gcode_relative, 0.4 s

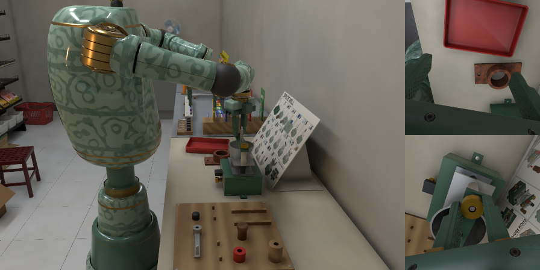R 430 54 1009, 0 0 -100, 82 57 0, 26. L 308 333 1040, 0 0 -100, 97 -26 0, 98. Base. Camera 242 -1132 1431, 4 94 -34, 100 -4 0

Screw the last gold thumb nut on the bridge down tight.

T1 G91 G1 X-0.2 Y0.6 Z-0.1 A0.0 B0.0 C-0.3 S41.1
